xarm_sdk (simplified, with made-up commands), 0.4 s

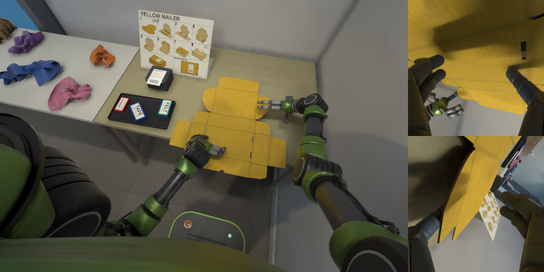R 733 -133 72, 12 91 -39, -59 38 71, 70, tips 0 -45 145, 12 42 146, -12 42 146. L 486 61 27, 49 -44 -75, 52 84 -16, 89, tips 0 54 145, 12 -53 146, -12 -52 147. Base. Camera 95 15 806, 47 12 -87, 24 -97 0
right.set_servo_cartesian([732.9, -133.5, 71.5, 118.4, 35.9, -169.9])
right.set_gripper_position(471)
right.move_thumb(0.0, -44.6, 145.4)
right.move_index(11.5, 42.3, 146.5)
right.move_middle(-11.5, 42.3, 146.4)
left.set_servo_cartesian([486.3, 60.8, 27.2, -168.2, 39.8, 156.0])
left.set_gripper_position(600)
left.move_thumb(0.0, 53.5, 145.1)
left.move_index(11.5, -52.7, 146.3)
left.move_middle(-11.5, -52.4, 147.0)
base.move(0.0, 0.0, 0.0)

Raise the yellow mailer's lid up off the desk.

right.set_servo_cartesian([698.4, -135.2, 118.1, 116.9, 34.1, -155.9])
right.set_gripper_position(467)
right.move_thumb(0.0, -43.6, 145.5)
right.move_index(11.5, 42.7, 146.5)
right.move_middle(-11.5, 42.7, 146.5)
left.set_servo_cartesian([504.8, 48.3, 10.5, -171.8, 52.3, 178.3])
left.set_gripper_position(594)
left.move_thumb(0.0, 52.3, 145.9)
left.move_index(11.5, -52.7, 146.2)
left.move_middle(-11.5, -52.7, 147.0)
base.move(0.2, 0.0, 0.0)
